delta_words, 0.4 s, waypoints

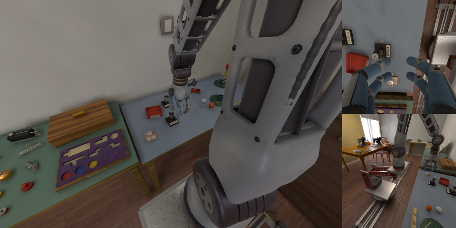R 38 391 422, 1 100 0, 55 0 -83, 31, tips 18 -24 147, 18 24 147, -18 24 147, -18 -24 147. Base. Head -31 45. Camera 549, 0 71 71, 100 0 0

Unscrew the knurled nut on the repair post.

R left 35 down 6 away 4 ccw 4 open 1i500500500m500500500r500500500 B500500500 E500499
